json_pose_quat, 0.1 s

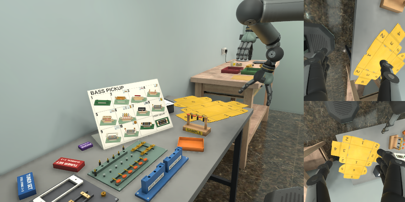R 475 -36 352, 6 12 -99, 14 98 13, 113, tips 0 -67 146, 23 64 147, 0 64 147, -23 64 147. L 372 151 170, 28 0 -96, 96 1 28, 126, tips 0 76 145, 23 -74 147, 0 -74 147, -23 -74 147. Base. Camera 180 1351 516, 56 -77 -31, -81 -58 -4
{"right": {"position": [0.475, -0.036, 0.352], "rotation": [0.024, 0.069, 0.995, 0.063], "gripper": 0.113, "thumb": [0.000, -0.067, 0.146], "index": [0.023, 0.064, 0.147], "middle": [0.000, 0.064, 0.147], "ring": [-0.023, 0.064, 0.147]}, "left": {"position": [0.372, 0.151, 0.170], "rotation": [0.102, 0.695, 0.704, 0.101], "gripper": 0.126, "thumb": [0.000, 0.076, 0.145], "index": [0.023, -0.074, 0.147], "middle": [0.000, -0.074, 0.147], "ring": [-0.023, -0.074, 0.147]}, "base": [0.000, 0.000, 0.000]}

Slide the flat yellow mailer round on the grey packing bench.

{"right": {"position": [0.468, -0.067, 0.318], "rotation": [0.040, 0.113, 0.987, 0.107], "gripper": 0.102, "thumb": [0.000, -0.058, 0.145], "index": [0.023, 0.061, 0.147], "middle": [0.000, 0.061, 0.147], "ring": [-0.023, 0.061, 0.147]}, "left": {"position": [0.369, 0.139, 0.159], "rotation": [0.104, 0.695, 0.704, 0.104]}}
